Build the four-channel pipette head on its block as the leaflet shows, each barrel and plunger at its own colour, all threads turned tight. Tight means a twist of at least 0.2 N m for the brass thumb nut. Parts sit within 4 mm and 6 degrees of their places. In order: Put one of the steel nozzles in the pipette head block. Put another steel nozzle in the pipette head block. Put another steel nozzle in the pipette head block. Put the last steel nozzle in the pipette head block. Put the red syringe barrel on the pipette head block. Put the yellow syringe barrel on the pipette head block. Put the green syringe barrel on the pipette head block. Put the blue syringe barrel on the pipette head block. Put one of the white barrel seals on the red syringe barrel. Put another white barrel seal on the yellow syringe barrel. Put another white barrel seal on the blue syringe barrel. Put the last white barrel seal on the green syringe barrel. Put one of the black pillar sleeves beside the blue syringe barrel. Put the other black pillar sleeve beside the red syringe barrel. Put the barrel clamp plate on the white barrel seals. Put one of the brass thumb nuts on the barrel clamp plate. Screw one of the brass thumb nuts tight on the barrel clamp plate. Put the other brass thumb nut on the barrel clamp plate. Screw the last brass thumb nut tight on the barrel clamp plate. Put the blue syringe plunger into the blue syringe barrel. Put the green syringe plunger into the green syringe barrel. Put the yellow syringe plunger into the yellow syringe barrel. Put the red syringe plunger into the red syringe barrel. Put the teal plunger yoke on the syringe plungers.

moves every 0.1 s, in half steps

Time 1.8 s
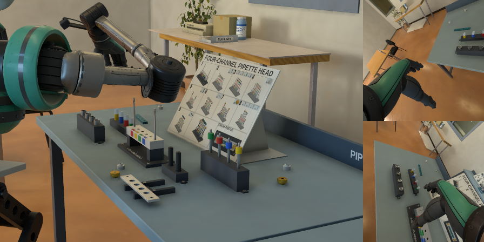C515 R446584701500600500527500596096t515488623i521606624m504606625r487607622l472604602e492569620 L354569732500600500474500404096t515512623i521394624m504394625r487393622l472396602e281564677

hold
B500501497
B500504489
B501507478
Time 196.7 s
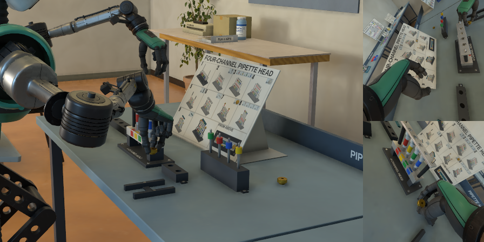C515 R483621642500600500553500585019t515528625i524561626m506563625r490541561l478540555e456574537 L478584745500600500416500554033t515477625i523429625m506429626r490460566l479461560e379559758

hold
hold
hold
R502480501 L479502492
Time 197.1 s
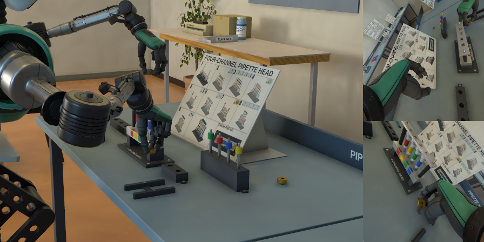C515 R483621642500600500553500584019t515528625i524561626m506563625r490541561l478540555e456574537 L477584744500600501416500554033t515477625i523429625m506429626r490460566l479461560e379559758

R498454504 L452500485500502500500
R498432513t500506499m500498499 L424500478
R499424524 L413502473497502501500
R504422542500502500500 L421504475497502501500
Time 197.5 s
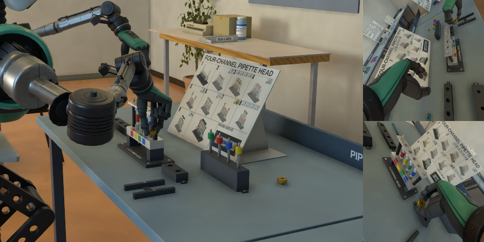C515 R483607645500600500554500584019t515527625i524561626m506563625r490541561l478540555e459574540 L462584739501600500416500555033t515477625i523429625m506429626r490460566l479461560e366560761

R506424561 L443504481497502501500
R507424572500502500500 L469502490
R507430577498502499500
R506450570498502499500
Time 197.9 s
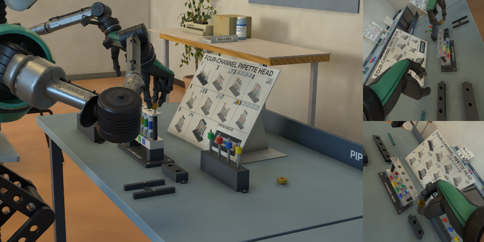C515 R484592661500600500555500583019t515527625i524561626m506563625r490541561l478540555e471577559 L456584737501600500417501556033t515477625i523429625m506429626r490460566l479461560e358560761

R503476557500502500500 L500500500
R502502532
R501518512
R501516498
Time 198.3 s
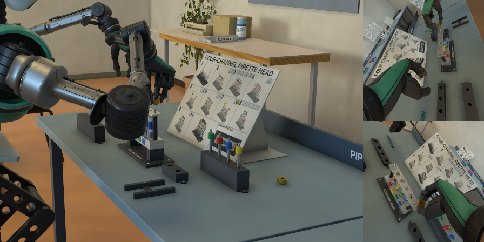C515 R485593667500600499556501583019t515527625i524561626m506563625r490541561l478540555e474578569 L456585737500600499417501556033t515477625i523429625m506429626r490460566l479461560e358560761

hold
hold
hold
hold
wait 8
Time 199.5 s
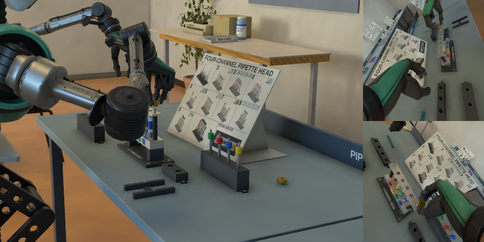C515 R485593666500600500556500583019t515527625i524561626m506563625r490541561l478540555e474578568 L456585737500600499417501556033t515477625i523429625m506429626r490460566l479461560e358560761

R497500501498500499500
R496502503496500498500
R498506504496500498500t502507498
R499508502
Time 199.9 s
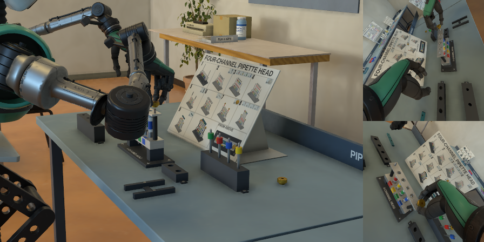C515 R484594667501600498556501583019t515528625i524561626m506563625r490541561l478540555e474578569 L456585737500600499417501556033t515477625i523429625m506429626r490460566l479461560e358560761

R500510500
R498510499
R498508499
R500502500
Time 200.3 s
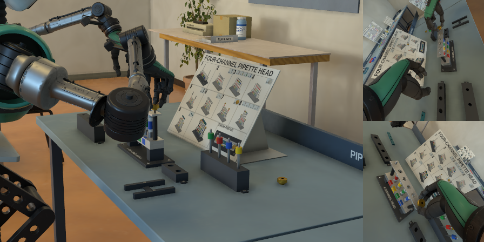C515 R484596667501600498556501583019t515528624i524561626m506563625r490541561l478540555e474579569 L456585737500600499417501556033t515477625i523429625m506429626r490460566l479461560e358560761

hold
hold
hold
R500504500e501494498
R498508499
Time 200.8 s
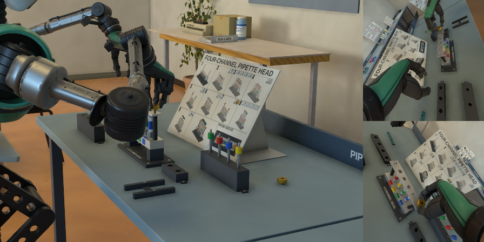C515 R484596667501600498556501583019t515528624i524561626m506563625r490541561l478540555e474579568 L456585737500600499417501556033t515477625i523429625m506429626r490460566l479461560e358560761

R498508499
hold
R500500500
hold
Rt500509498m500497499
R498500499502502501500t501517495i499491497m500493497
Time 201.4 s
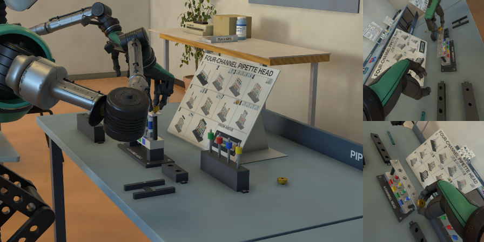C515 R484597667501600498556501583019t515528624i524561626m506563625r490541561l478540555e474579568 L456585737500600499417501556033t515477625i523429625m506429626r490460566l479461560e358560761

R499502497504502500500t502526491i498487496m499489495r500501498l501500498
R499502497504502500500t503528490i497486495m499488494r500501497l501501498
R499500497502504501500l500501498
R501502498500524500500t503525491m500489495r500501497l500501498
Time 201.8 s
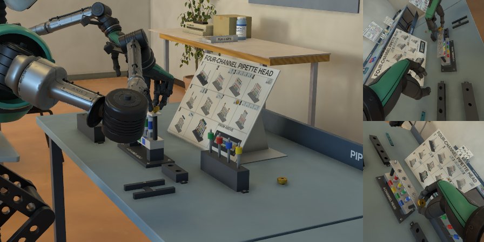C515 R484597667500600500557499582016t514530624i524560626m505562624r490542558l479541553e473579566 L456585737500600499417501556033t515477625i523429625m506429626r490460566l479461560e358560761

R501502498500548500500
R501502498500574500500t503523493i498487496m500490496l500500498
R501502498499592502500t503521493
R498502499499600502500t503520494i498488496m500491497e522480582 L500500500
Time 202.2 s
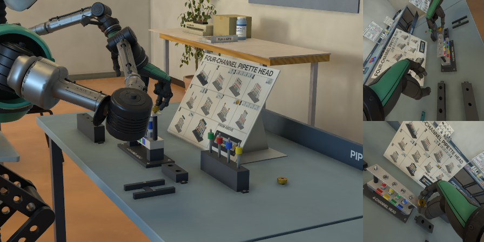C515 R484597667500600501589500546016t515530624i525561626m506563625r490543556l478542551e475581576 L456585737500600499417501556033t515477625i523429625m506429626r490460566l479461560e358560761

R497502501499602502500t502517495i498489497m500492497e528432574
R497502501497594501500t502515496i498490497m500493497e530376561
R498502499497586501500t503513496i498491497e519354552
R497502496497586501500t504511497i498492497m500494497e503362557
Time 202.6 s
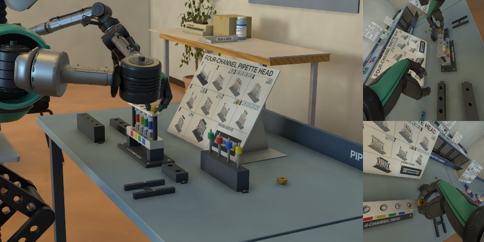C515 R484597667500600501598500481017t514530624i525560626m506564625r490543556l478542551e480559589 L456585737500600500417501556033t515477625i523429625m506429626r490460566l479461560e358560761

R497502496499594502500m500493498e488382570
R498502499499600502500t503515496i497489496m500492497e479402570
R498502499499602502500t503521493i496486495m499489496e474424572
R496500500499594502500e476450557
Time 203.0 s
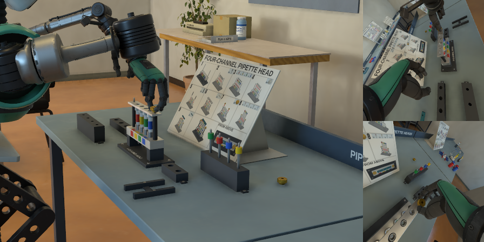C515 R485598666501600500563500422017t516530624i525561626m506563624r490543556l478542551e476538603 L456585737500600499417501556033t515477625i523429625m506429626r490460566l479461560e358560761

R496500500499578502500e484474541
R496500500501554503500t502522493m500491496e490486526 Le500498500
R496500500501526503500
hold
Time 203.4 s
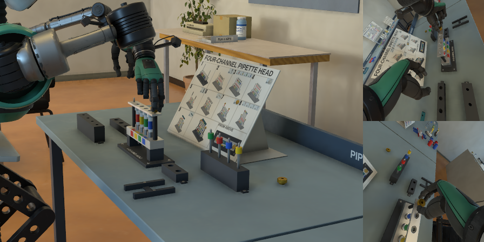C515 R485598666501600500526500404017t516530624i524561626m506562624r490543556l478542551e474534609 L456585737500600499417501556033t515477625i523429625m506429626r490460566l479461560e358559761

Rt501521493m500492497
Rt501520494i498487496 L498498499
Rt500511497i499493498m500496498
R497502501t500501500i500499500m500499500e496492503
R500502500t500499500i499501500m500501500e496488500
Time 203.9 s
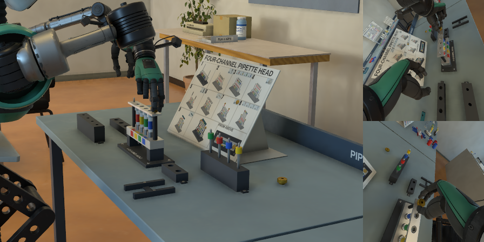C515 R485598666500600500526500403018t516529625i525561626m506563625r490543556l478542551e473534609 L456585737500600499417501556033t515477625i523429625m506429626r490460566l479461560e358559761

R500500500500496500500t500499500i499502500m500501500e496488500
R499500502500486500500t500499500i499502500m500502500e493480496
R499500502500466500500t500498500i500503500m500503500e485460495
R498500499500438500500t500493500i500510499m500508500r500498502l500499501e479444483
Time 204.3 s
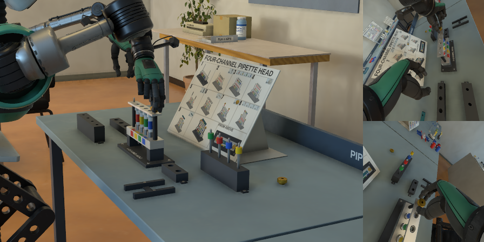C515 R485598666500600500537500407023t516527625i524564626m506565625r490543556l478542551e472529609 L456585737500600499417501556033t515477625i523429625m506429626r490460566l479461560e358559761

R498500499500410500500t499495500i500508499m500509500r500499504l501498505e485448462
R500498500500392500500m500505500r500499503l500499504
R498500499500386500500i499500500m500500501r500499506l501498504
R499500497501384498500l501499504
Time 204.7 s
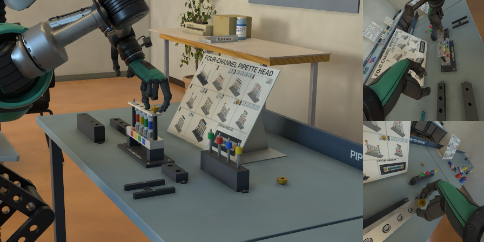C515 R484598667500600499589500455035t515522625i524572625m506572625r490541561l478539555e471522598 L456585737500600499417501556033t515477625i523429625m506429626r490460566l479461560e358559761

R500500500503384499500i500499500m500499500r500499504l501500504
R500498500500386500500t500501500e501516387
R498498499500386500500r500500502
R498498499500388500500l500500501e493536392
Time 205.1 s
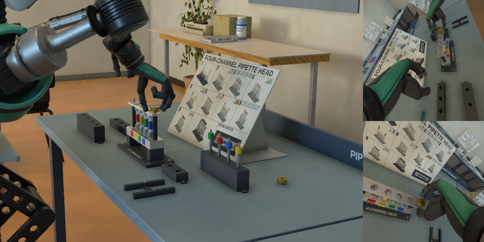C515 R484598667500600499593500536034t515522625i524571626m506571625r490540565l479539559e471525575 L456585737500600499417501556033t515477625i523429625m506429626r490460566l479461560e358559761

R500498500503392499500
R500498500503400499500e489536430
R503498499502408501500
R503498499502414501500
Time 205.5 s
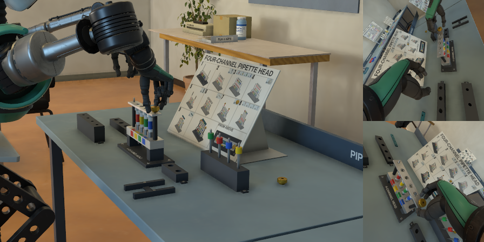C515 R484598666501600499545500589033t515522625i524571626m506571625r490540566l479539560e470532561 L456584737500600499417501556033t515477625i523429625m506429626r490460566l479461560e358559761

R502498501502416501500e511550487
R503498499502416501500e522572500
R503500499500412500500e525580517 Le500496500
R504502497500402500500
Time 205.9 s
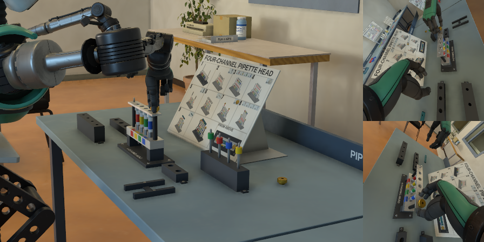C515 R484598666501600500485500599033t515522625i524571626m506571625r490540566l479539560e473546560 L456585737500600499417501556033t515477625i523429625m506429626r490460566l479461560e358560761

R503498499500392500500
R500500500500386500500
R499498502501384498500
R501500503501384498500e519506607
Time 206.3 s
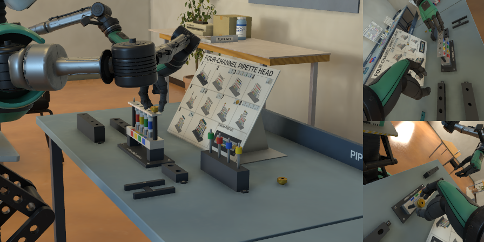C515 R484598666500600501419500559033t515522625i524571626m506571625r490540566l479539560e479552576 L456585737500600500417501556033t515477625i523429625m506429626r490460566l479461560e358559761

R500502500498382499500e510492612
R500500500497382496500e501484612
R500500500497384496500
R502498501497384496500e484464592
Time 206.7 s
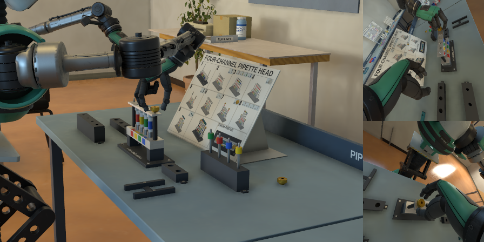C515 R484598666499600501402499479033t515522625i524571626m506571625r490540566l479539560e479551598 L456584737500600500417501556033t515477625i523429625m506429626r490460566l479461560e358559761

R502500501497384496500e477438580
R503498499498400495500e475430557
R501500498497424496500e477444538
R502498496499454497500
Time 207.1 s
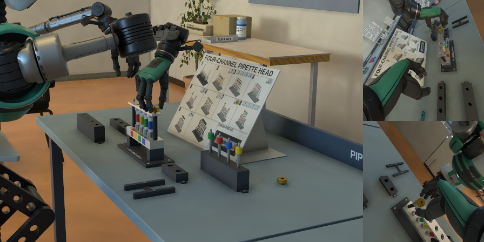C515 R484598666499600501435500424033t515522625i524571626m506571625r490540566l479539560e475539610 L456584738500600499417501556033t515477625i523429625m506429626r490460566l479461560e358559761

hold
hold
hold
Rt500502500i500498500m500499500
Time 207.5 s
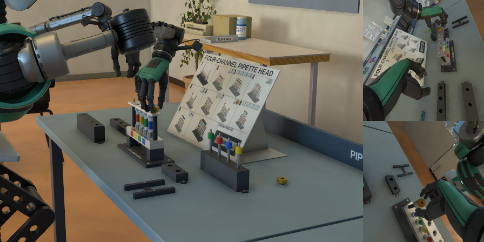C515 R485598666500600500446500416033t515522625i524571626m506571625r490540566l479539560e474538611 L456585737500600499417501556033t515477625i523429625m506429626r490460566l479461560e358559761

R500500500t500506500i500495500m500494500
Ri500494500m500490500
R501500498498504499500t499505500i500494500m500495500
R500500500498524499500t499505500i500494500m500495500
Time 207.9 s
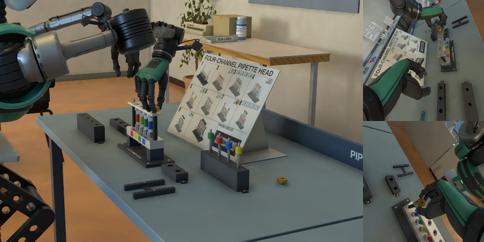C515 R485598666500600500445500416022t515527625i524565626m506564625r490540566l479539560e474538611 L456585737500600499417501556033t515477625i523429625m506429626r490460566l479461560e358559761

R500500500500550500500t501514496i499494498m500494498r500500499l500500499e505504485
R500500500502580501500t504528489i498488495m499487494r500500497l500500497
R501498498502602501500t505534484i497485494m499484492e515504447
R499498497502612501500t505531487m499486493r500500497l501500497
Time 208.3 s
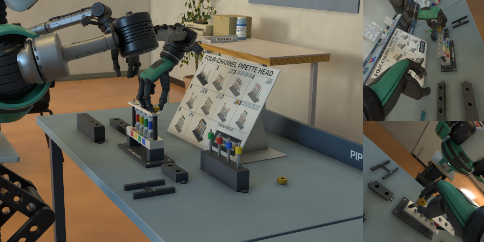C515 R485598666500600500411500455016t515531624i524563625m505563625r490540564l479539557e476540604 L456585738500600499417501556033t515477625i523429625m506429626r490460566l479461560e358559761

R496496498502616501500t505532485i497484494m500484492r500500497l501501498e511494410
R496496498501616503500l501501498e508508397
R497496501501616503500t504530486i498485494m500486493r500500497l500500498
R497496501502616501500t504528488i498486495m500487494l500500498e491496391
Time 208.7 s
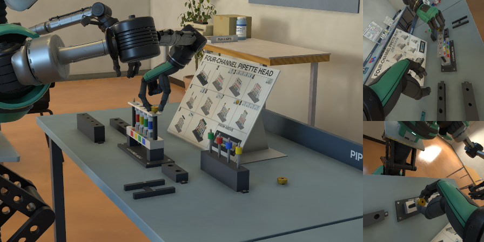C515 R485598666500600499403500526016t515531624i524563625m506563625r491540561l479540555e478541585 L456585737500600499417501556033t515477625i523429625m506429626r490460566l479461560e358559761

R496496500502616501500t503527489m500488494r499500497l500500498
R497496501502616501500t503526489i497487495l500501498e469470407
R496496503502614501500t503526490r500501498
R496496503502602501500t504525490m500488495l500501499e463444453
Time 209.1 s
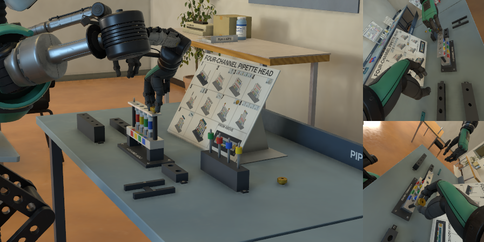C515 R485598666500600499464501593017t515531624i523563625m506563624r490540557l479541552e473535566 L456585737500600499417501556033t515477625i523429625m506429626r490460566l479461560e358559761

R498496504502590501500t504527489r500501499l500501499
R498496504502582501500t505529488m499487494r499501499
R498496504500576500500
R498498504500570500500e464420533
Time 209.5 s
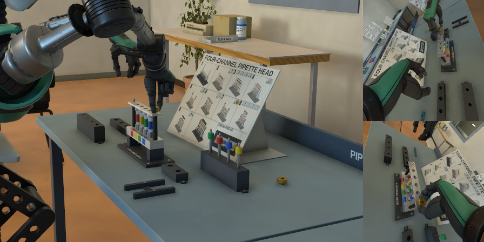C515 R484598666499600500523500597016t515531624i523562625m505563625r490541556l478542551e465520564 L456585737500600499417501556033t515477625i523429625m506429626r490460566l479461560e358559761

R500498504498566499500i498486496r500502499e476448531
R499498502498574499500t505530487i498486495e497484525
R501500503498584499500e518510527
R501500503498594499500t505528488e533526543
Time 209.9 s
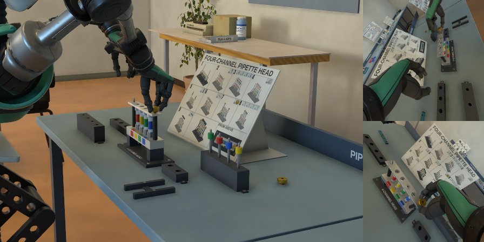C515 R484598666499600500569500572016t514531624i523562625m505563624r490543556l478542551e464515569 L456585737500600499417501556033t515477625i523429625m506429626r490460566l479461560e358559761

R502498501498604499500e531518569
R504500502498614499500
R504500502498618499500
R502498501498618499500e495488615
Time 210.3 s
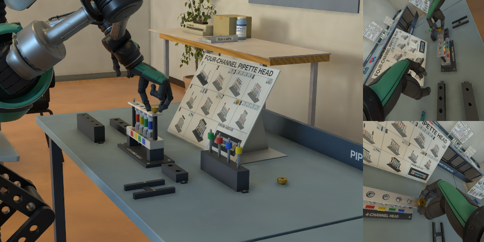C515 R484598667499600502600501502016t515531624i523563625m505562624r490543556l478542551e468516586 L456585737500600500417501556033t515477625i523429625m506429626r490460566l479461560e358559761

R502498501497616501500
R502498501497616501500e494512599
R502498501497618501500
R500498500497610501500e497524570
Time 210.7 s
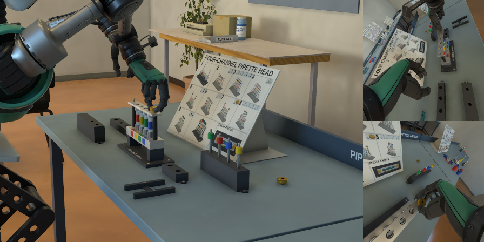C515 R485598667501600501569501427016t515531624i523562625m505562624r490543556l478542551e466517606 L456585737500600499417501556033t515477625i523429625m506429626r490460566l479461560e358559761

R500498500497588501500
R500498500499562502500
R500498500499532502500
hold
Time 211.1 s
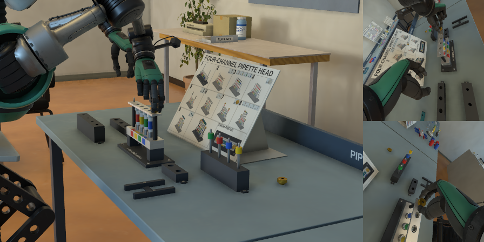C515 R485598666501600501529500404016t515531624i523563625m505562624r490543556l478542551e467521612 L456585737500600499417501556033t515477625i523429625m506429626r490460566l479461560e358559761

hold
Rt503519493i499491497m501491496
Rt501505499i500498499m500498499
Rt500499500i500501500m500501500
R501498498500494500500t500499500i499501500m499501500
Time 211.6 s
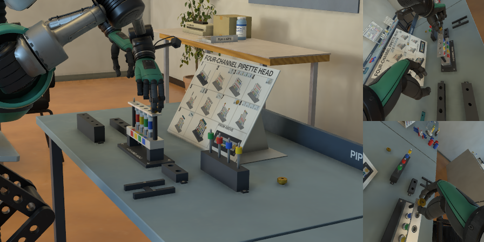C515 R485598666501600500528500404020t514529624i524564625m505564625r490543556l478542551e467521613 L456585737500600499417501556033t515477625i523429625m506429626r490460566l479461560e358559761

R501498498500476500500t500499500i499502500m500501500
R500498500500452500500t500498500i500502500m500502500
R498500499500422500500t500494500i500506500m500507500r500499502l500499501e495474464
R498500499501398498500t500493500m501507500r500496503l500500503
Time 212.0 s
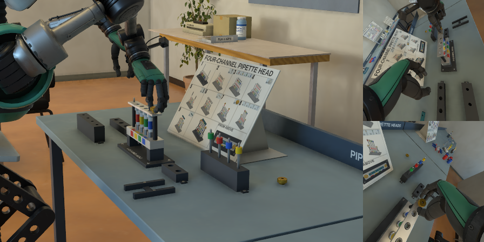C515 R485598667500600500565500424029t514525624i523569625m505569625r490542557l478541552e466519608 L456585738500600499417501556033t515477625i523429625m506429626r490460566l479461560e358559761

R498498499501386498500t501496500i500504500m501504500r500499505l501498505
R498498499500384500500r500499504l500499503e503482412
R498500499500386500500r500501505l501498504
R498500499501386498500e505508394
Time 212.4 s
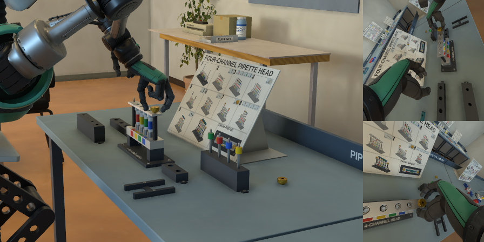C515 R484598667500600500600500497034t515522624i523571625m506571625r490541563l478539557e467515591 L456585737500600499417501556033t515477625i523429625m506429626r490460566l479461560e358559761

R498500499501384498500r500501503l501499503
R498498499500386500500r500500502e501534387
R501498498500394500500
R503498499503400499500r500499501e496538422
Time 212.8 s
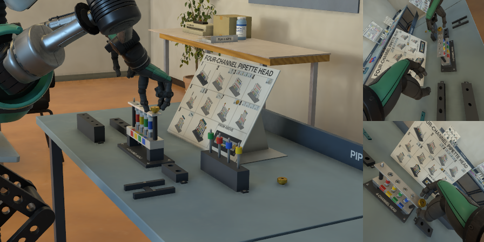C515 R484598667500600499571500570034t515522624i523571625m506571625r490541565l479539559e468522569 L456585737500600499417501556033t515477625i523429625m506429626r490460566l479461560e358559761

R501500498502408501500r500499501
R502498501502414501500e509552460
R502498501502420501500e519576469
R504500500502418501500e526590484
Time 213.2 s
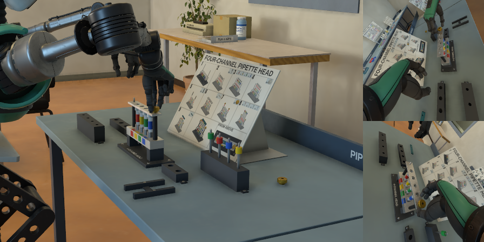C515 R484598667500600500518500598034t515522624i523571625m506571625r490540566l479539559e470532560 L456585737500600499417501556033t515477625i523429625m506429626r490460566l479461560e358559761

R504500497500414500500e528592502 Le500500500
R502500496500408500500e528580525
R501500498500398500500
R500498500500390500500
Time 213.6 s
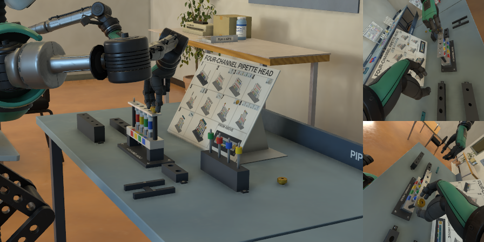C515 R484598666500600500451500587034t515522624i523571625m506571625r490540566l479539559e475548564 L456584737501600500417501556033t515477625i523429625m506429626r490460566l479461560e358559761

R500500500501384498500
R502500501501384498500e523512600
R502502501500384500500
R500500500499384497500e507486613
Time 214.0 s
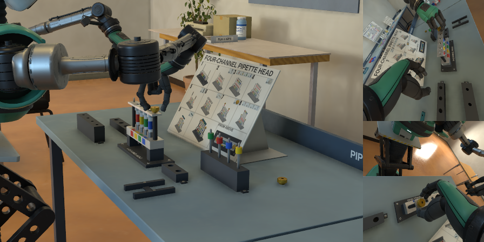C515 R484598666499600501403499523034t515522624i523571625m506571625r490540566l479539559e480552584 L456585737500600500417501556033t515477625i523429625m506429626r490460566l479461560e358559761

R500500500499382497500
R500498500498382495500e490480598
R500500500498384495500e483458585
R502498501498390495500e477436571
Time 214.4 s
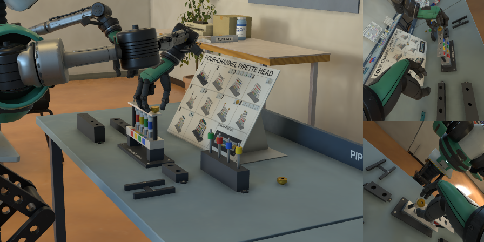C515 R484598666499600501418500443034t515522624i523571625m506571625r490540566l479539559e478547603 L456585737500600499417501556033t515477625i523429625m506429626r490460566l479461560e358559761

R503498499497410496500e475438550
R503498499497436496500e482458529
R501498498499466497500
R501502498498488499500
